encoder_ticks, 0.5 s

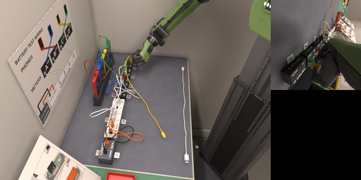R joints -37 44 56 41 -38, 227 -546 67, 69 -52 -51, 50 84 -18, 4, tips 16 33 107, 19 59 109, 6 45 62, -10 43 55. Torso joints 925. Base. Camera 692 256 824, -36 -59 -73, -85 52 0
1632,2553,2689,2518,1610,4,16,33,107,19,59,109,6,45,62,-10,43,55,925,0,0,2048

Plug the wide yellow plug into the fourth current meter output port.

1535,2519,2972,2231,1300,0,17,41,102,20,51,104,7,44,63,-10,43,56,925,0,0,2048
